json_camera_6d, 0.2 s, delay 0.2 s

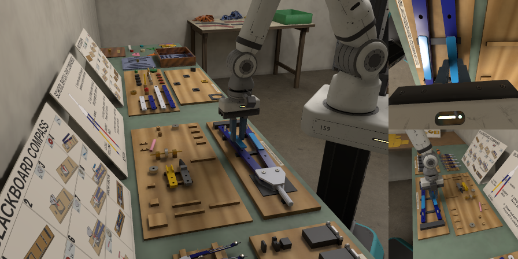R 131 20 997, 1 90 44, -96 13 -25, 17. Base. Camera 511, -1 -90 -44
{"arm": {"position": [0.131, 0.020, 0.997], "rotation": [0.286, 0.419, -0.862, -0.958, 0.134, -0.253], "gripper": 0.017}, "base": [0.000, 0.000, 0.000]}

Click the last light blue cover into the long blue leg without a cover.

{"arm": {"position": [0.131, 0.028, 1.000], "rotation": [0.286, 0.419, -0.862, -0.958, 0.134, -0.252], "gripper": 0.000}, "base": [0.000, 0.000, 0.000]}
